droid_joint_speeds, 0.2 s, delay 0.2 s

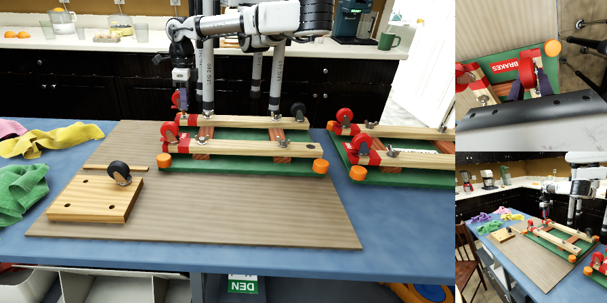R joints -10 106 86 139 77 80 -24, 394 -276 918, 0 -1 -100, -97 24 -1, 26. Torso joints 612. Base. Camera 1240 -329 1263, -82 19 -54, 22 98 2

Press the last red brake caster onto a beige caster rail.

[0.00, 0.00, 0.01, 0.00, 0.01, -0.01, 0.00, 1.00, 0.000, 0.000, 0.000, 0.00]
